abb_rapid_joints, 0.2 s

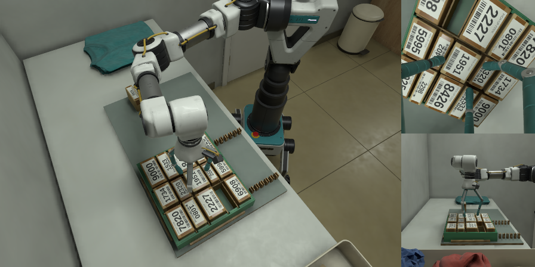R joints 92 53 -68 77 -100 106 -103, 631 -344 119, 2 -2 -100, 57 -82 3, 69, tips 0 -53 199, 29 20 199, -29 20 199. Torso joints 244. Base. Camera 998 -275 875, -57 -6 -82, -9 100 -1
MoveAbsJ [92.4,53.0,-67.6,76.5,-99.6,106.0,-103.4], vmax, fine, tool0;
g_MoveTo 69.4;
Set_thumb [0.0,-53.1,199.2];
Set_index [28.7,19.9,199.4];
Set_middle [-29.1,20.0,199.4];
Set_torso [244.0];
Set_base [0.0,0.0,0.0];

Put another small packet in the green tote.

MoveAbsJ [92.8,52.9,-67.6,76.3,-99.5,106.4,-103.5], vmax, fine, tool0;
g_MoveTo 103.7;
Set_thumb [0.0,-67.1,199.2];
Set_index [50.7,29.9,199.4];
Set_middle [-50.1,30.0,199.4];
Set_base [0.0,0.1,0.0];
